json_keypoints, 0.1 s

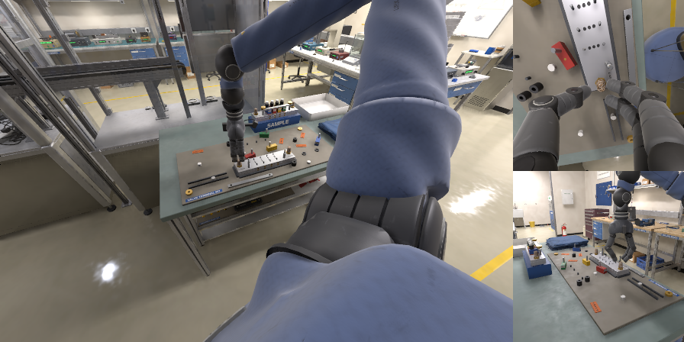R 568 -461 102, 0 0 -100, -72 69 0, 25, tips 0 -24 176, 15 23 178, -15 23 178. Base. Head -48 44. Camera 109 -68 585, 48 -53 -70, -74 -67 0
{"arm": {"points": [568.9, -460.9, 222.3, 584.6, -476.2, 102.2, 552.3, -445.4, 102.4], "thumb": [0.0, -24.3, 176.3], "index": [15.2, 22.7, 177.7], "middle": [-15.2, 22.9, 177.9]}, "base": [0.0, 0.0, 0.000], "head": [-0.839, 0.766]}

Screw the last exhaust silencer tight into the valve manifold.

{"arm": {"points": [569.5, -460.5, 216.6, 589.3, -469.8, 96.6, 549.3, -450.0, 96.7], "thumb": [0.0, -24.4, 176.3], "index": [15.2, 22.6, 177.8], "middle": [-15.2, 22.7, 177.9]}, "base": [-0.1, 0.0, 0.000], "head": [-0.838, 0.766]}
